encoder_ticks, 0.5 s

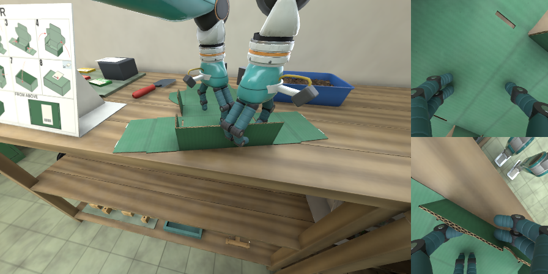R joints 89 41 -88 97 85 -73 -60, 437 -70 41, -1 0 -100, -71 71 1, 41, tips 0 -30 130, 12 28 131, -12 28 131. L joints 87 19 -78 51 85 -74 -91, 568 7 19, 4 -7 -100, 77 64 -1, 84, tips 0 51 146, 12 -50 146, -12 -50 147. Torso joints 477. Base. Head 4 40. Camera 191 6 240, 76 5 -65, 7 -100 0
3061,2518,1051,3157,3019,1217,1368,41,0,-30,130,12,28,131,-12,28,131,3035,2266,1159,2630,3015,1211,1010,84,0,51,146,12,-50,146,-12,-50,147,477,0,0,2048,2095,2507

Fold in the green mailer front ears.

3065,2522,1052,3150,3022,1216,1284,37,0,-27,129,12,28,131,-12,26,130,3030,2264,1144,2641,2990,1232,1034,82,0,51,145,12,-46,148,-12,-50,147,476,0,0,2048,2094,2506
